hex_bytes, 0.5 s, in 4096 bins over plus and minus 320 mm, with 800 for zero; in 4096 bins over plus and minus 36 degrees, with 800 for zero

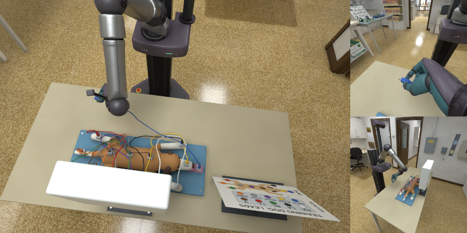R -300 888 520, -61 79 5, 8 0 100, 2, tips 15 34 124, 16 57 126, 7 45 63, -10 43 56, -22 41 51. Base. Camera 1079, 5 90 44, 100 -5 0

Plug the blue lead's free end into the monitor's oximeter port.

7C06BF5979F87E7587FFF8078167F38057ED7F5800800800800800800800800800800800800
